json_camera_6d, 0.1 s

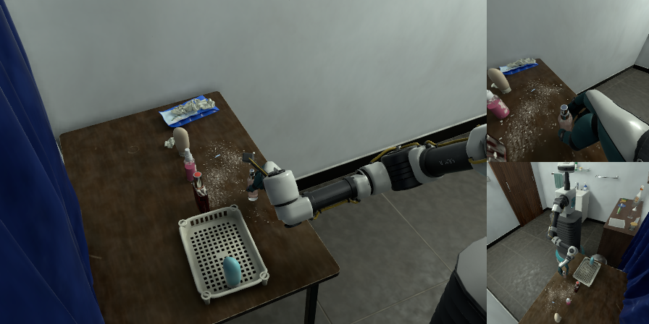R 28 62 1295, -50 41 76, 46 -62 63, 24, tips 15 27 124, 21 66 125, 4 67 125, -12 61 122, -28 63 109. Camera 989, -5 -73 -68
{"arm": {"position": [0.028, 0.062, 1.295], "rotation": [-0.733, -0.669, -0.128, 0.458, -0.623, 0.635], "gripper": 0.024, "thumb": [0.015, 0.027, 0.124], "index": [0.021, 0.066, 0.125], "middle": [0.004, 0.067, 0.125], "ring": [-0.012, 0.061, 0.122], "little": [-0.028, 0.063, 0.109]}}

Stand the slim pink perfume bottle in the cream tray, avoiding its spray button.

{"arm": {"position": [0.027, 0.055, 1.287], "rotation": [-0.732, -0.669, -0.128, 0.458, -0.623, 0.634], "gripper": 0.008, "thumb": [0.016, 0.040, 0.121], "index": [0.020, 0.056, 0.123], "middle": [0.004, 0.062, 0.124], "ring": [-0.012, 0.059, 0.122], "little": [-0.028, 0.061, 0.109]}}
